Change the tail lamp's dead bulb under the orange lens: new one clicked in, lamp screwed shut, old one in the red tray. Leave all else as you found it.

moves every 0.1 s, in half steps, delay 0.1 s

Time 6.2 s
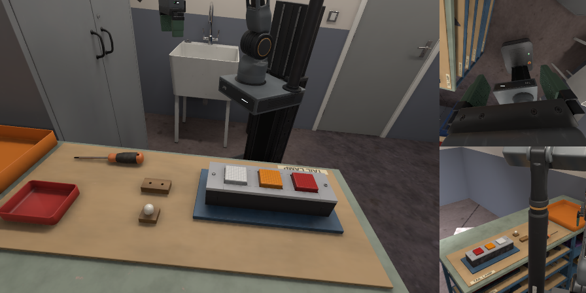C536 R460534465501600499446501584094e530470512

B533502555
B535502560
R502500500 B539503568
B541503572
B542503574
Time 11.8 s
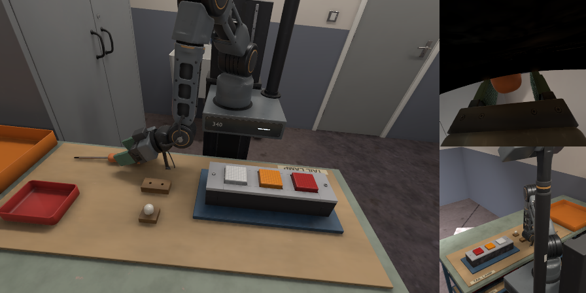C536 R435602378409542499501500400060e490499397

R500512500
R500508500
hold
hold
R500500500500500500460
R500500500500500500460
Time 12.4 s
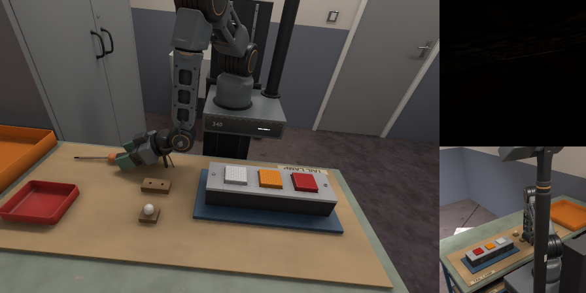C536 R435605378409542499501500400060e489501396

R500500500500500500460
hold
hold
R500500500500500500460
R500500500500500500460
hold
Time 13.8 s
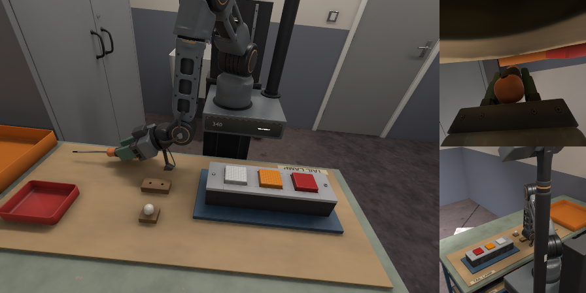C536 R436598378410544499501500400033e491496399

R557418490499522480500
R565422491496542472500
R569422488491552465500
R571424490488554461500
R575426487484552458500
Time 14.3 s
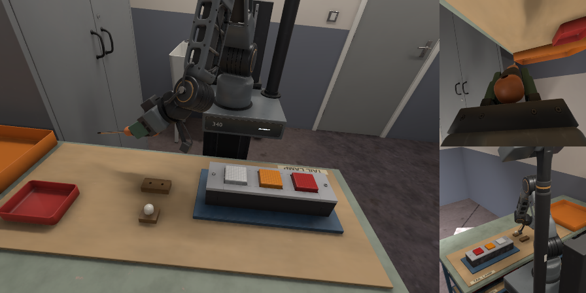C536 R453576376427565521471498404033e506479414

R579428485478552457500
R582430482472552456500
R586434480466554456500
R592440477460556459500
R595448472454556462500
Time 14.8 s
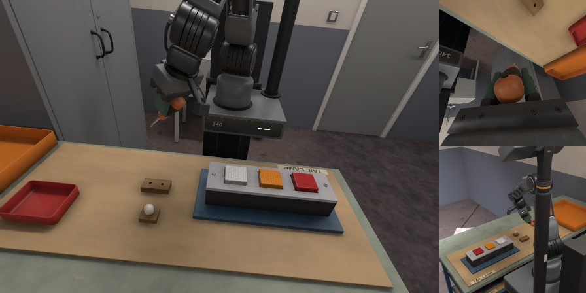C536 R476557371472593525428497430033e512472429

R599456470451558467500
R598466468450558473500
R600478468451560481500
R602484465452562487500
R598490468456562492500
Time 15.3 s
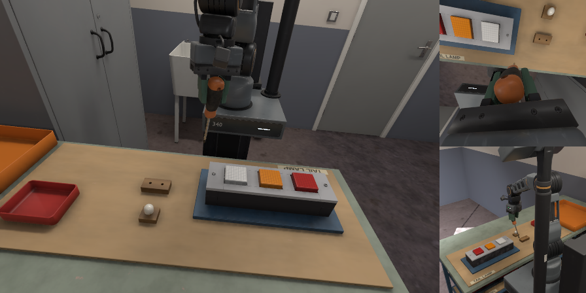C536 R503548363499599486402496479033e518468446

R593496471465558497500
R593500473476558499500
R595500474484558500500
R595500474492560499500
R598500476496566499500
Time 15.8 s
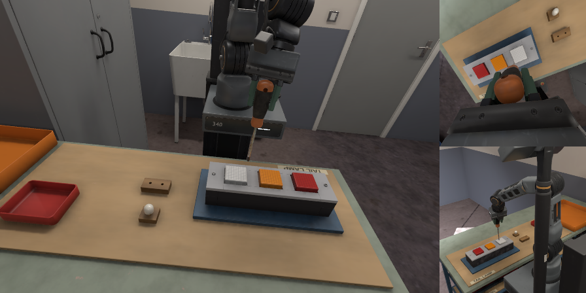C536 R528547356484593466406497535033e520468451

R600500476498570498500
R600502478500570498500
R600502478500574498500
R600500480498578498500
R596504482498580498500
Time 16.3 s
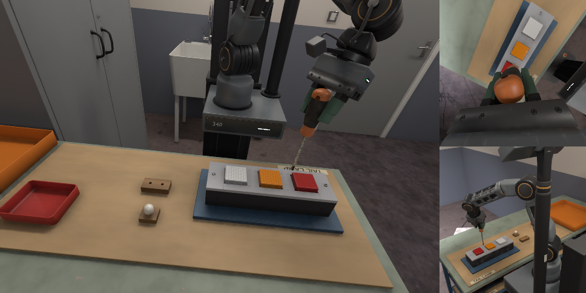C536 R555547350466592483449497586033e531472430

R589508483500578498500
R573512486500570498500
R555518490500560500500
R534514495500538500500
hold
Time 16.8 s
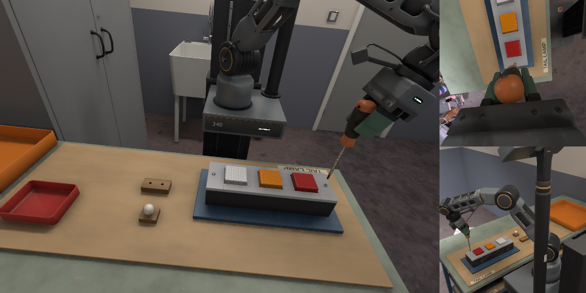C536 R576550347462592507510497599033e547485412

R500500500
hold
hold
hold
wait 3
R496514503
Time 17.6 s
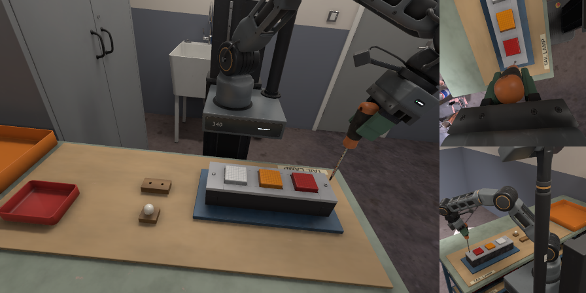C536 R576550346463592507513497599033e548486411

R497526505
R499524504
R500514502
R500510500
R498508500500498500500
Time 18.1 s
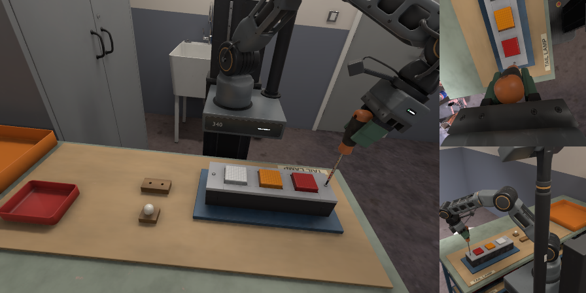C536 R576555347463592507513497599033e548486411

R498508502498476498500
R499506504498448498500
R499506504500418500500
R498506502500398500500
R496506503502390500500
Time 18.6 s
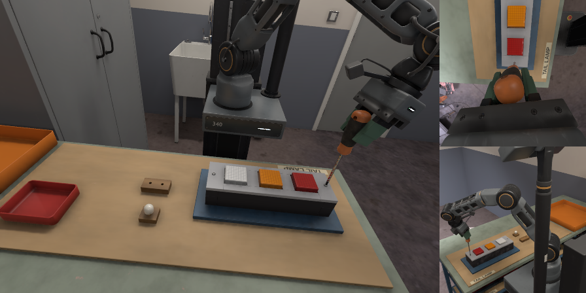C536 R576556348463593493477499597033e546482416

R496506503502388500500
R498506502502386502500
R496506503502390502500
R496506501502398502500
R496506501502404502500
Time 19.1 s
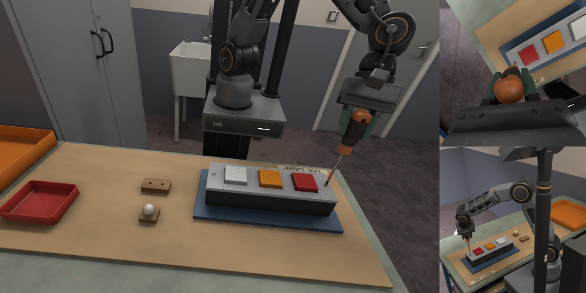C536 R575556349488593464404499529032e537473429

R496506501500408502500
R496506501500416502500
R496506499500420502500
R495506497501420504500
R495506497501418504500
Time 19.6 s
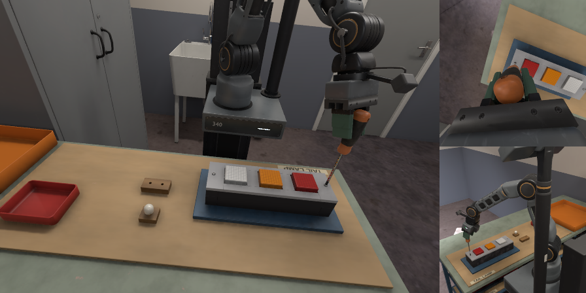C536 R574556349519593467414499448032e530471432

R495508497501416504500
R497508496500408502500
R497508496498396502500
R499508496498392502500
R499508496498388502500
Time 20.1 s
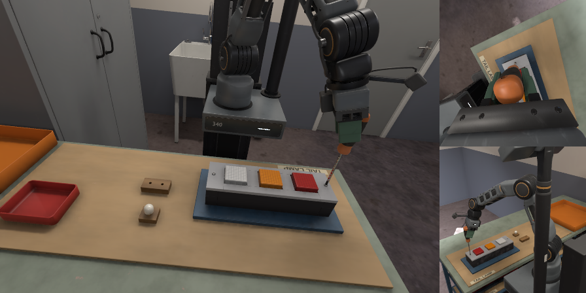C536 R573555348537593492482499402032e529473424

R501508494500388502500
R501508496500388502500
R504508497500388500500
R504508497500388500500
R504508499500388500500
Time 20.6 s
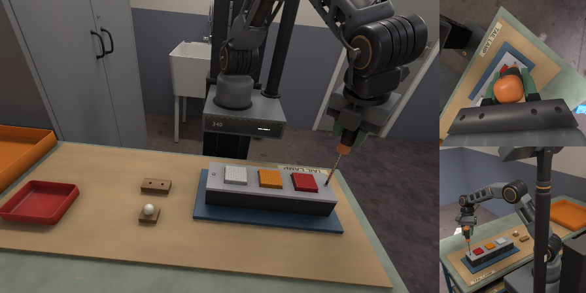C536 R573555347525593527576499435032e535483409

R506508499500390500500
R504508499502408500500
R502506500502432498500
R500500502502466498500
R500492502502496498500
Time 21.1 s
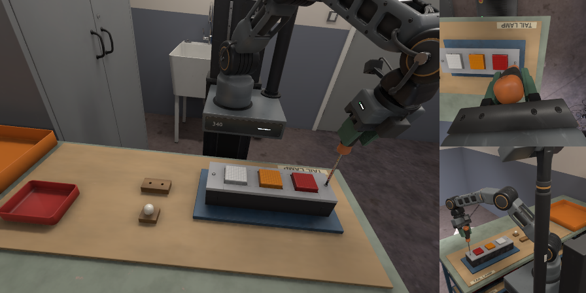C536 R574555346495593537598499517032e542490403

R500490502502526500500
R498490502500554498500
R496496501498580498500
R494498501500600500500
R494500503500610500500
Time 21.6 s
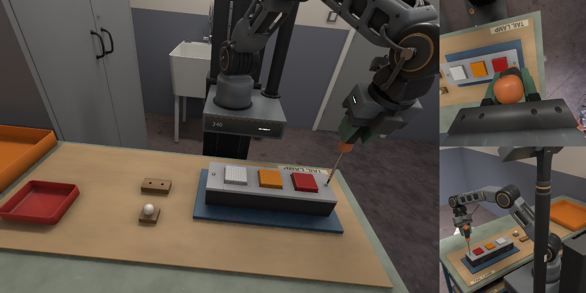C536 R574554347508593536599498483032e539487405

R497500505500612500500
R497498505500610498500
R499498504500610498500
R499498504500610500500
R501498504500610500500
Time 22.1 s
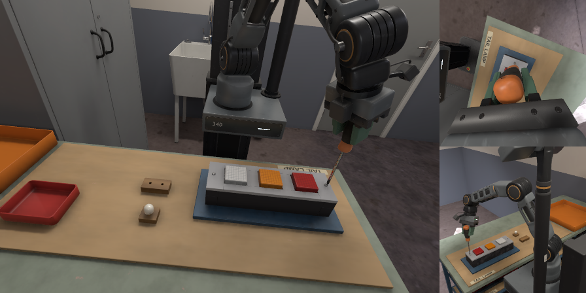C536 R573554347536593512535498406032e531477417

R501498504500606500500
R501500504500604500500
R503498504500596500500
R505498503500586500500
R504498501500582498500
